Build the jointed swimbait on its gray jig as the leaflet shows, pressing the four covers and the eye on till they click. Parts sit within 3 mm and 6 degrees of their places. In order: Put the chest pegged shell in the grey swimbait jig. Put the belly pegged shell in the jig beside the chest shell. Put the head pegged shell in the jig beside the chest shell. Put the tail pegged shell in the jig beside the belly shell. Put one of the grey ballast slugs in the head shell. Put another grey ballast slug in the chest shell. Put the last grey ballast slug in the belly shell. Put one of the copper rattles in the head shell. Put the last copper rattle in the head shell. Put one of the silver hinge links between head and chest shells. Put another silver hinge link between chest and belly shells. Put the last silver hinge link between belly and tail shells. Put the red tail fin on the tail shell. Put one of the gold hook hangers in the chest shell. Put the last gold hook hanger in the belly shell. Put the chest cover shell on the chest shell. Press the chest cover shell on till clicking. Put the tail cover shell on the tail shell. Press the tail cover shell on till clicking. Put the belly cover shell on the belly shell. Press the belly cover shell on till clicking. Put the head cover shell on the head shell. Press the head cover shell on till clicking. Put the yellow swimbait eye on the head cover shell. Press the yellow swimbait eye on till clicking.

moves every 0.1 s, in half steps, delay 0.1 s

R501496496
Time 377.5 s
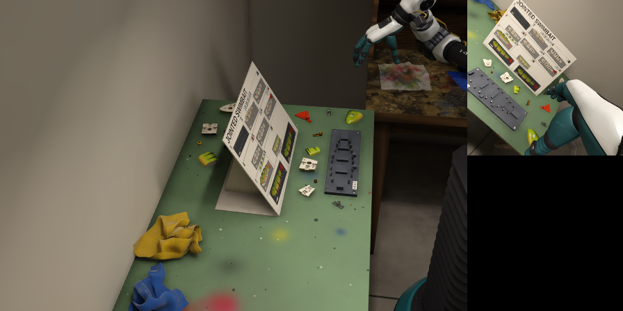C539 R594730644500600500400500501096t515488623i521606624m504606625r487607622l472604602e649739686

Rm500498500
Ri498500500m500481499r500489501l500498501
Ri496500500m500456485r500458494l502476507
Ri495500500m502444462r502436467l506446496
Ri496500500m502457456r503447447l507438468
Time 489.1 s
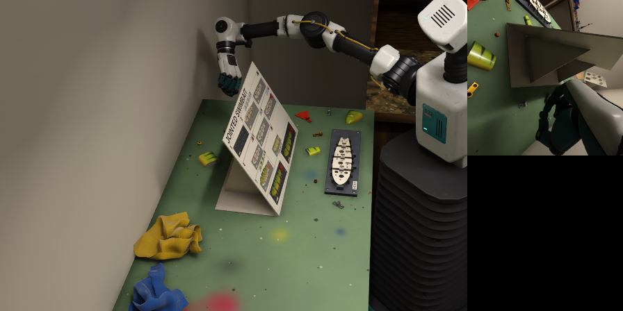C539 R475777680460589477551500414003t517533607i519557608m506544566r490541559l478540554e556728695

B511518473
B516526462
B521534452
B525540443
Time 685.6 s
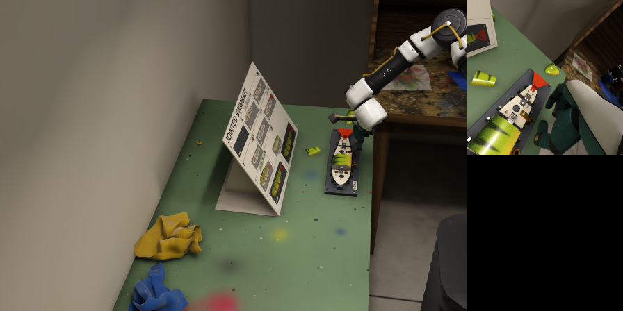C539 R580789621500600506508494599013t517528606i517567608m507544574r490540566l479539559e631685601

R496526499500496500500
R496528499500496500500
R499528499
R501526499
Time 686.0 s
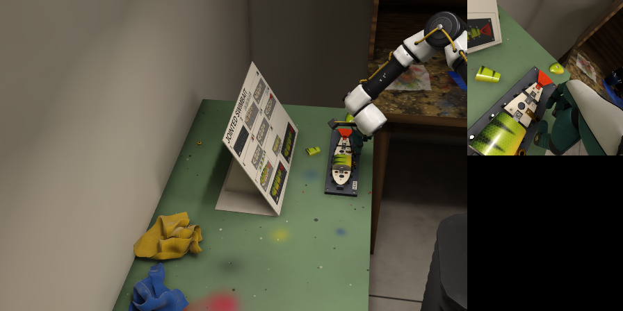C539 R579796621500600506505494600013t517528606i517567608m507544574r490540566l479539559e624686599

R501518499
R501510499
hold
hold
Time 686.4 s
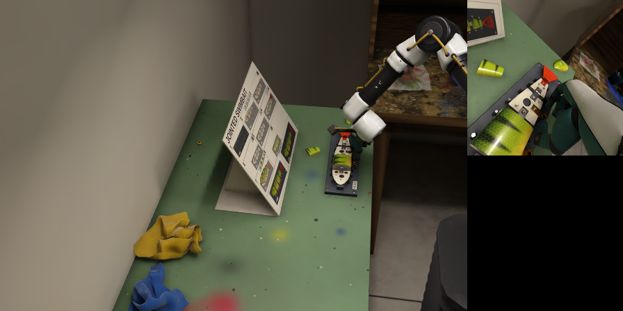C539 R579800621500600506505494600013t517528606i517567608m507544574r490540566l479539559e621687598

Rt501504501i501495500
hold
Rt500504500i500495500
Ri500495500
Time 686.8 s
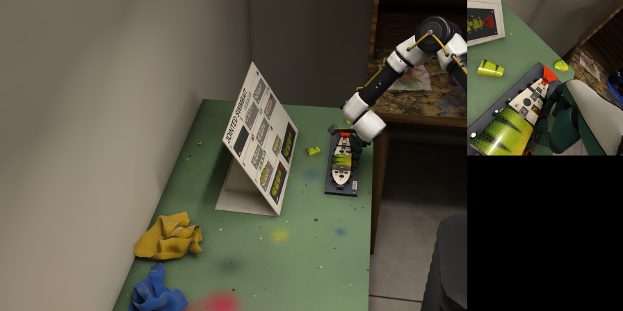C539 R579800621500600506505494600007t518531607i518562608m507544574r490540566l479539559e621687598

Rt500502500i501495500
Ri501495500
Rt500502501i501495500
Rt500501500i500495500
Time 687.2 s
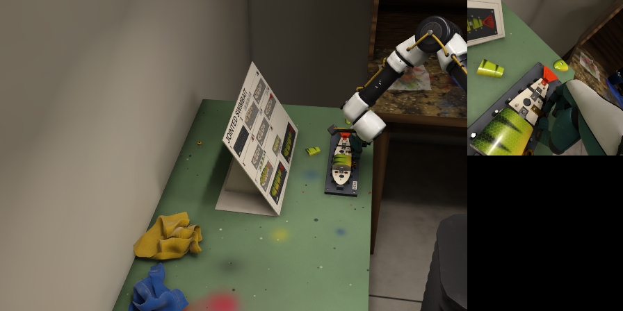C539 R579800621500600506505494600003t518533607i519557608m507544574r490540566l479539559e621687598

Rt500501499i500498498m500500499
Rt500502498i500498497m500500497r500500497l500500497
Rt500501499i500499498
Rm500500497r500500497
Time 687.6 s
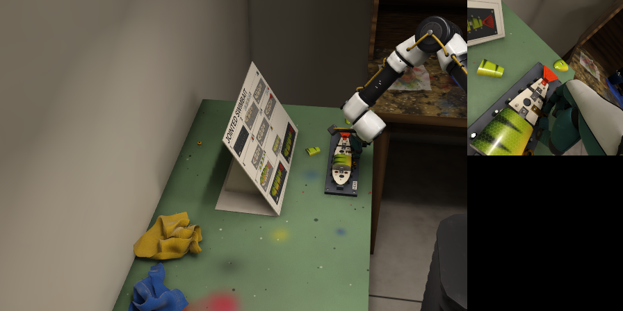C539 R579800621500600506505494600001t517534606i519556607m507544572r490540564l478539557e621687598

Rm500500497r500501498l501501498
Rm500500497r500501498
R501498499
hold
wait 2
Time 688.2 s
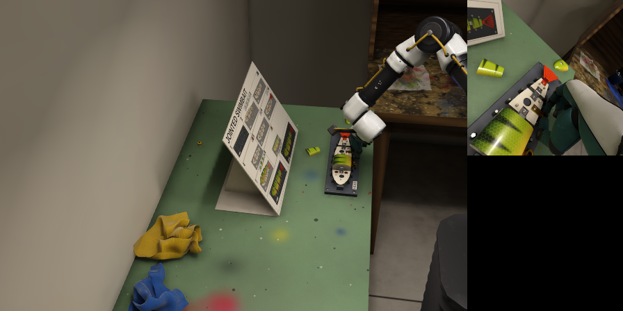C539 R579800622500600506505494600002t517534606i518557608m507544569r490541561l479540555e621687598

Ri500499500
Ri500499500
Rt500498500i500502500
Rt500495501i500504500
Rt500494502i499505500
Rt500496501
Rt500497500
hold
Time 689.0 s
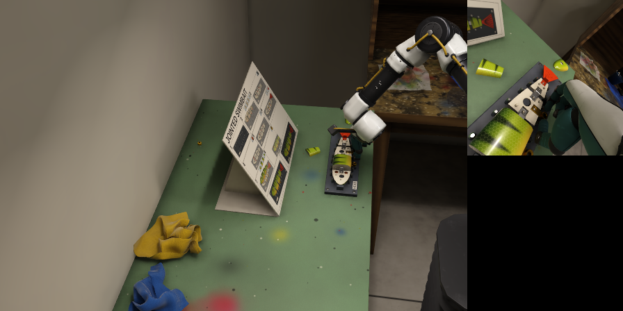C539 R579800622500600506505494600009t517529606i518562608m507544569r490541561l479540555e621688599

R500492497
R501486499t501499500
R503478497t501500500i500502500m500500501r500500501
R504468498t501502500m500500503r500500502l500500502
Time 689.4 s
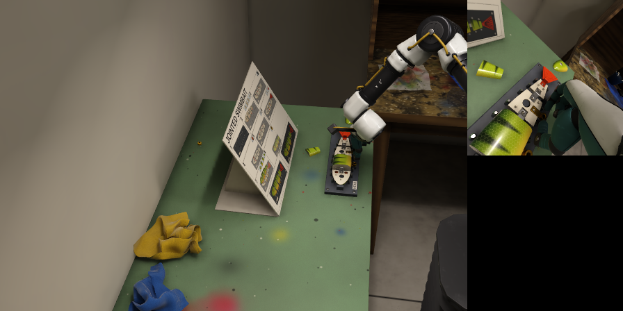C539 R579798622500600506505494600011t517527606i518562608m507544569r490541561l479540555e623687599

R506458497m500500504l500499503
R508454497t500502500m500500504r500500502
R508462497r500500502l500499502
Rr500500502
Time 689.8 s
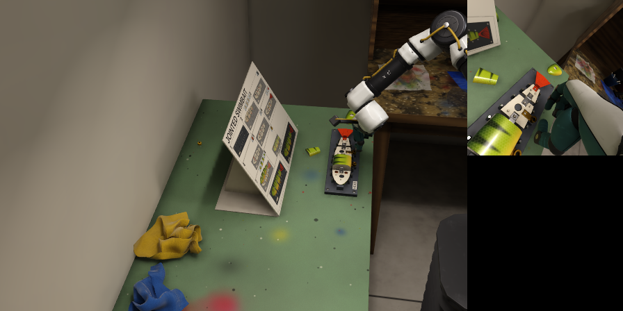C539 R580790622500600506505494600009t518530606i518564608m507544573r490540564l479539558e633686602

R501494496500498500500l500500501
R500496497r500500501
Rm499500501
R501496499
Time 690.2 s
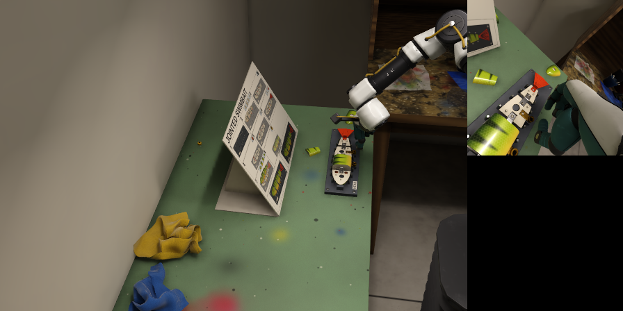C539 R580789621500600506504494600009t518530606i518564608m507544574r490540566l479539559e635687602

hold
R501496499500502500500t499494500i499506499
R504488496500512503500t498487502i498513500
R508480491497524506500
R515474481493538507500t499493500i499507500
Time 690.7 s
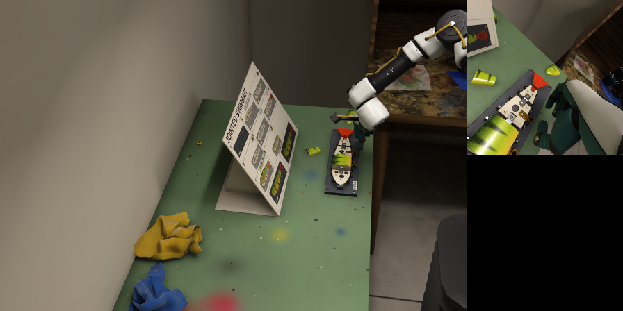C539 R580788621499600506510495599021t516522607i517572608m506544574r490540566l479539559e635686602

R519474474490546507500
R525478465490550507500
R526482458489552506500
R526486453489552503500
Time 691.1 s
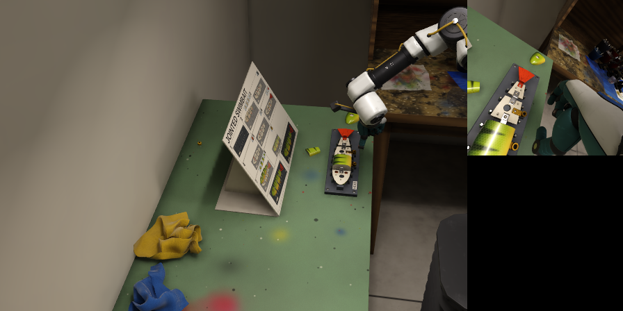C539 R584784616494600500542502591027t516518607i516576608m506544574r490540566l479539559e636684601

R523488450490550502500
R519490451490546502500
R515492456490542502500
R511492466492536500500
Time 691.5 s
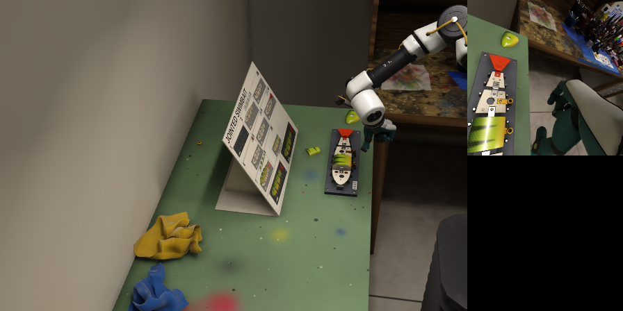C539 R588782606491600495571510570027t516518607i516576608m506544574r490540566l479539559e634682600

R506492476496526499500
R502494486497514500500
hold
hold
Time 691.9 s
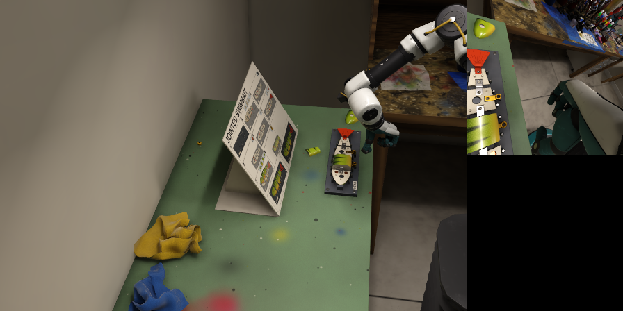C539 R589781601490599494582511557027t516518607i516576608m506544574r490540566l479539559e633681599

hold
B501498500
B505491500
B511480500
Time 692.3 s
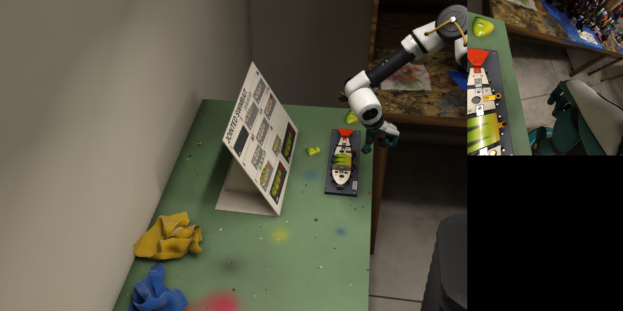C539 R589781602490599494582512557027t516518607i516576608m506544574r490540566l479539559e632681601

B518469500
B523460500
B527452500
B530447501
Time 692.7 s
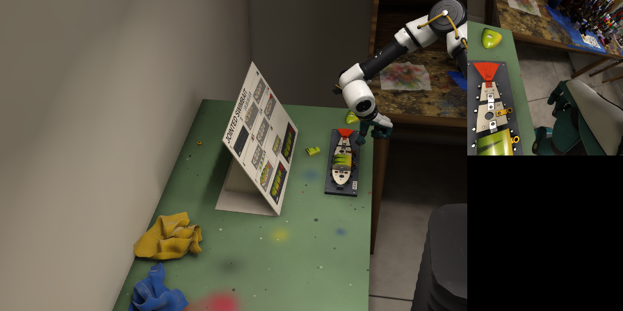C539 R585781617490599494581512557027t516518607i516576608m506544574r490540566l479539559e627682618

B532444501
B533442500
B533443500
B531446500
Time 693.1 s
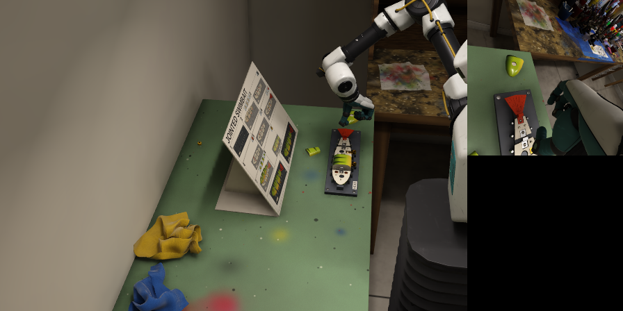C539 R576782644490599494581512557027t516518607i516576608m506544574r490540566l479539559e618681645

B528450500
B525456500
B520465500
B515474500
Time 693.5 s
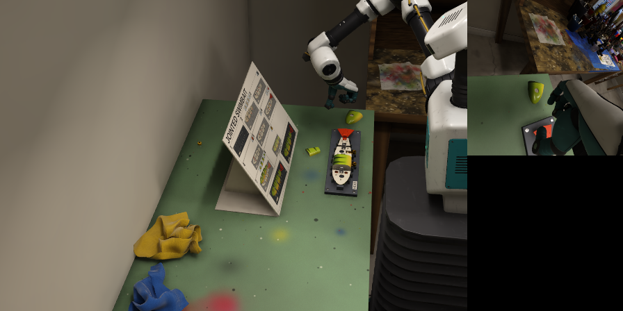C539 R568782666490599493581512557027t516518607i516576608m506544574r490540566l479539559e611681665

B509484501
hold
hold
hold
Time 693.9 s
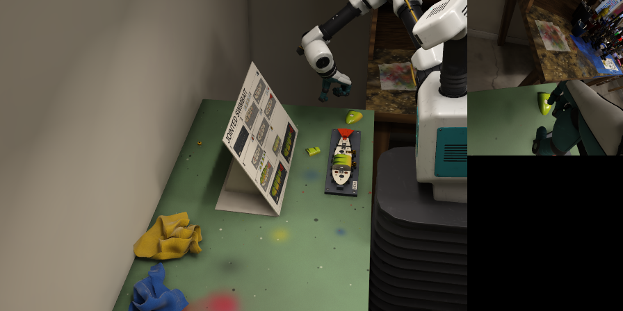C539 R566782672491599493581512557027t516518607i516576608m506544574r490540566l479539559e610681669

hold
hold
hold
hold
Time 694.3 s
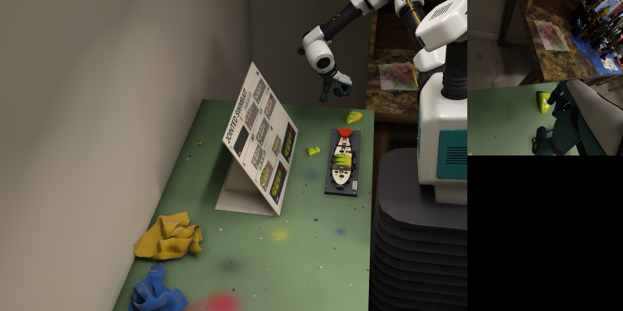C539 R566782672490599493581512557027t516518607i516576608m506544574r490540566l479539559e610682670

hold
R501498484499514501500
R498502473496528502500
R493508461493542502500
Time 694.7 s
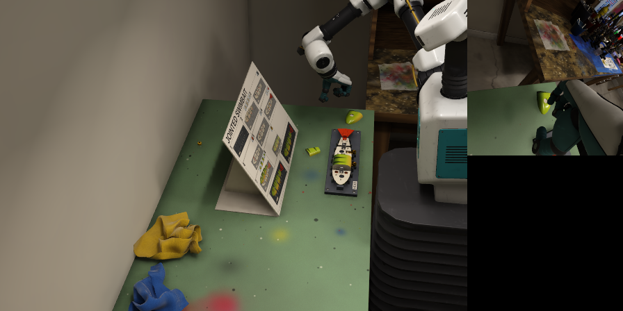C539 R566782670489599493585513551027t516518607i516576608m506544574r490540566l479539559e608681669

R492508454492552503500
R490508449492556503500
R489506448490558502500
R485506447492558500500
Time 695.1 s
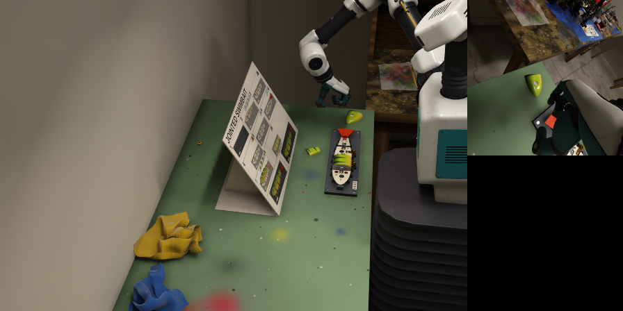C539 R564784661485599492597516516027t516518607i516576608m506544574r490540566l479539559e602682667

R482504447492556500500
R477504445492558500500
R476502447490558499500
R475500445490558499500
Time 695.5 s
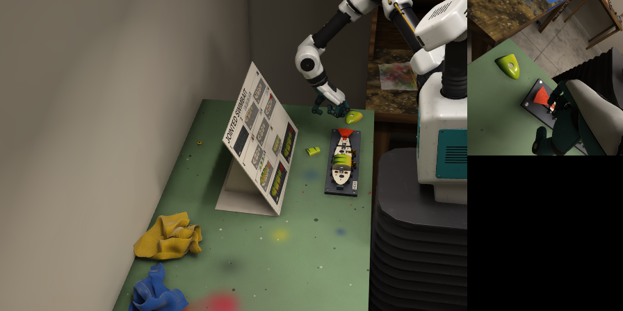C539 R559786650483598493595515474027t516518607i516576608m506544574r490540566l479539559e598683666

R472500446490558502500
R471498450490558502500
R473498455489558500500
R472498460489558500500
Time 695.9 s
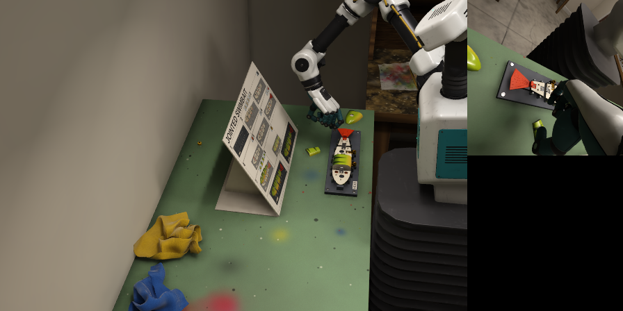C539 R553786640481598495576511436027t516518607i516576608m506544574r490540566l479539559e597684667

R471502464487558499500
R472510468487556499500
R475522474489550497500
R484534482491536497500
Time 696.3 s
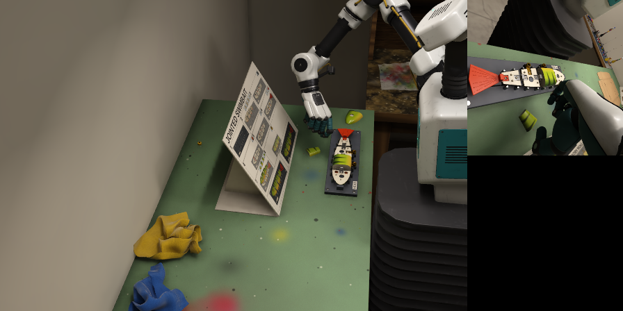C539 R547788633481598494544504410027t516518607i516576608m506544574r490540566l479539559e598688669

R493540490496520499500
R498528496
hold
hold
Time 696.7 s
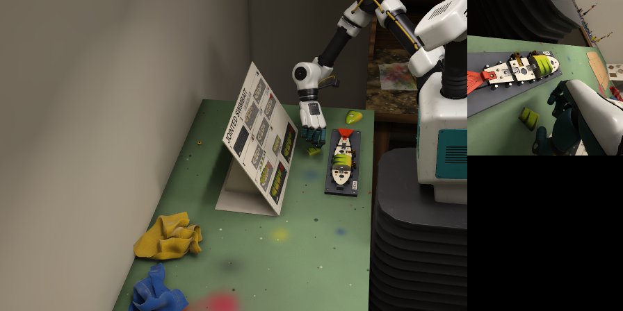C539 R545795631481598494531500405027t516518607i516576608m506544574r490540566l479539559e596691669

hold
hold
R501508499
R500518500500502500500
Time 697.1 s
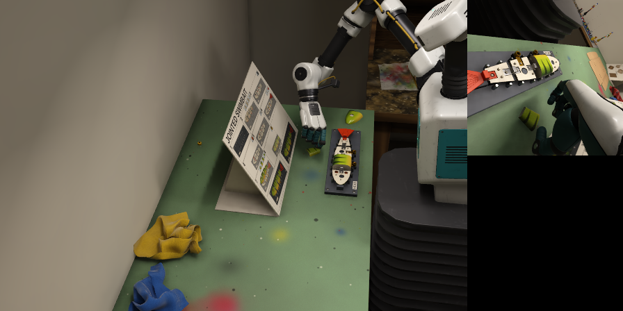C539 R545795631481598494532500405027t516518607i516576608m506544574r490540566l479539559e595691669

R499528499
R499530499
R503530497
R503526497
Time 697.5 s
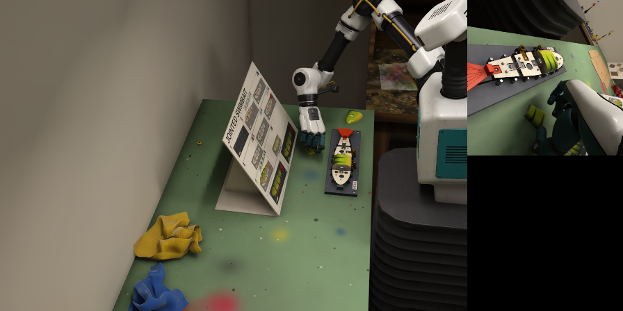C539 R545802632481598494531500405027t516518607i516576608m506544574r490540566l479539559e591694669

R501518499
R501512499
hold
hold
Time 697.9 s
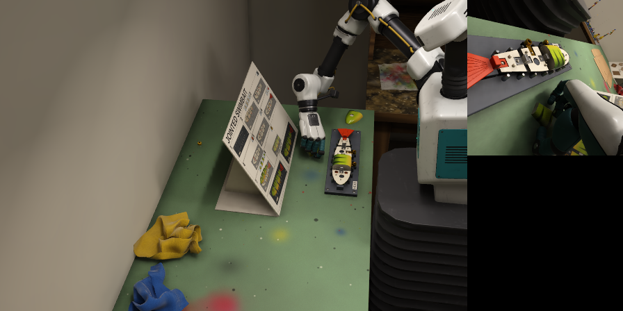C539 R545806632481598494531500405027t516518607i516576607m506544574r490540566l479539559e589696668

R501498499t501505500i501495501
hold
hold
Ri500495500
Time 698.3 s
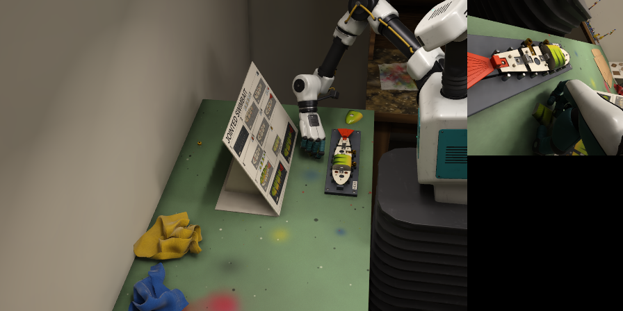C539 R545806631481598494531500405022t517522607i517573608m506544574r490540566l479539559e589696668

Ri500495500
Rt500501500i500495500
Rt499496500i500495500
Ri500495500
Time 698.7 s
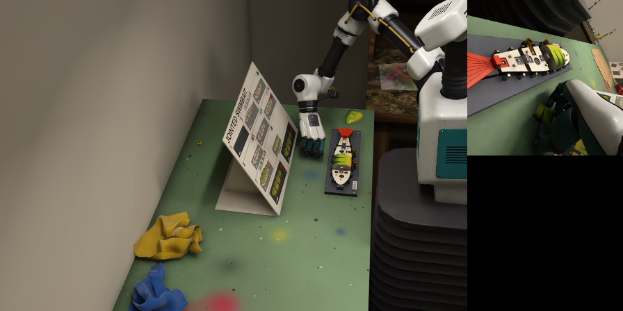C539 R545806632481598494531500405018t517523607i517568607m506544574r490540566l479539559e589696668

Rt500501500i500499500
Rt501506499i501498499m501500498r500500498l500500498
Rm501500497r500500497
Ri500497499l501500497
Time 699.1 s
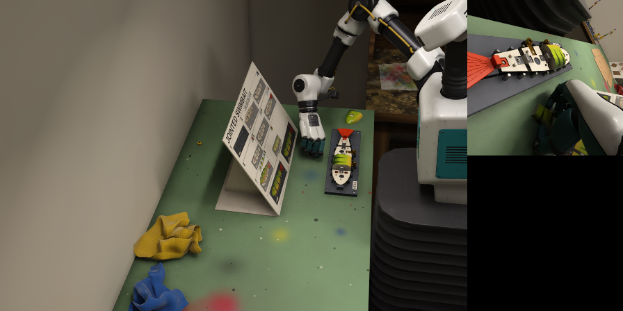C539 R545806632481598494531500405018t517522607i518567607m506544573r490540565l479539558e589696668

Rm500500497r500500497
Rm500500497r500500497l501501498
Rm500500497l500500498
R503492497m500500497r500500497l500500498
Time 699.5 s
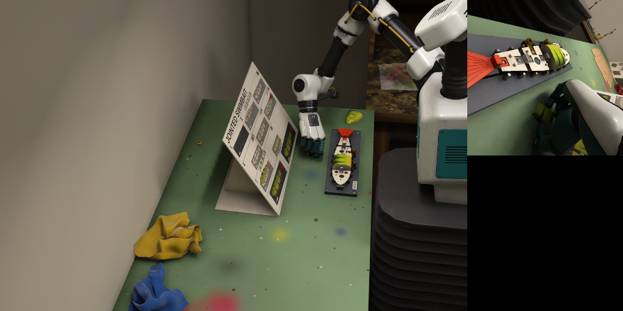C539 R545806632481598494531500405018t517523607i517568608m507544569r491540561l479540556e589696668

R503482497
R500470497t499502498m500500497r499501498l500501498
R500460497t499501499i501497499m500501498l500501499
R503454497m500501500r499501500l500501500
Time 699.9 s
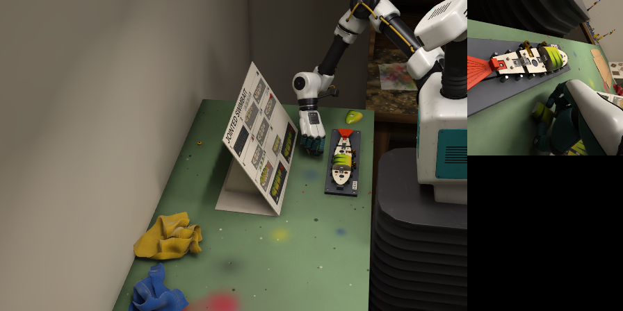C539 R545802632481598494531500405018t517524607i517568608m507544566r490541559l479540553e592694669

R503454497m500500501r500501501
R503470497m500500502l500500501
hold
hold
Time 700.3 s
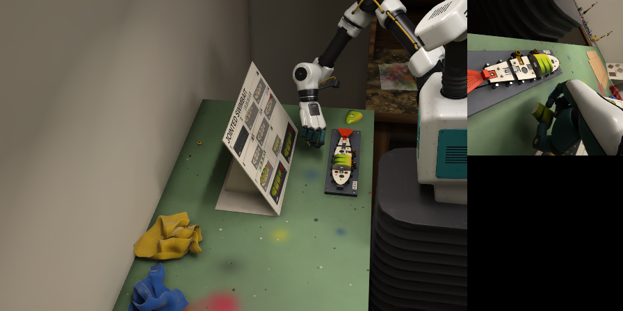C539 R545795632481598494531500405018t517524607i518568608m507544567r490542559l478541554e596691670

hold
R503472497500496500500
R510448496499490501500
R527452489499472501500
